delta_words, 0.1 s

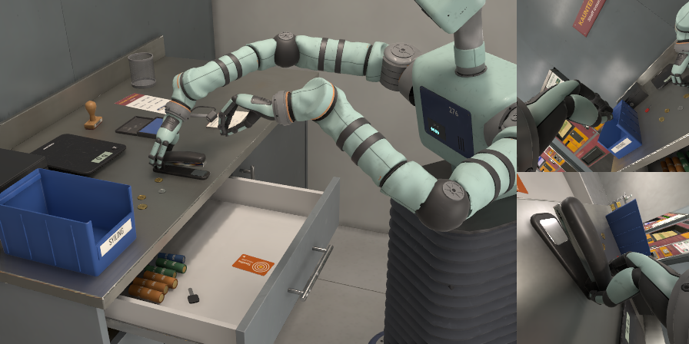R -266 725 1423, -32 95 2, -34 -10 -93, 24, tips 13 21 104, 18 57 105, 3 58 105. L -81 528 1166, -65 75 8, 73 65 -19, 0, tips 12 -34 104, 18 -42 105, 4 -41 105. Camera 889, -2 47 88, 100 4 0

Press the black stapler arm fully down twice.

R up 1 close 15t501512497i499493498m500496499 L left 4 down 32 away 66 tipaway 1 cw 5 tipright 9t500497499i500503499m500501500
